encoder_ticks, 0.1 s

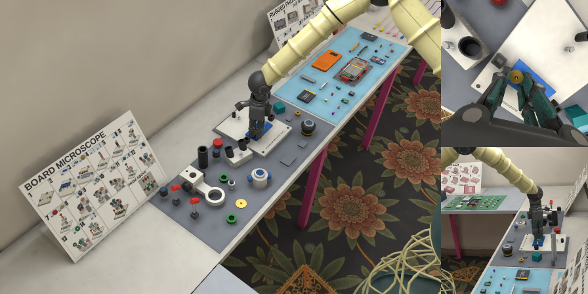R joints 129 33 16 96 -51 -45 28, 770 -380 55, 0 0 -100, -6 -100 0, 25. Torso joints 579. Camera 677 793 1204, 13 -67 -73, -98 -20 0
3513,2424,2226,3145,1473,1541,2365,25,579

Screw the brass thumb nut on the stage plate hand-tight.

3525,2374,2177,3147,1553,1578,2636,15,579
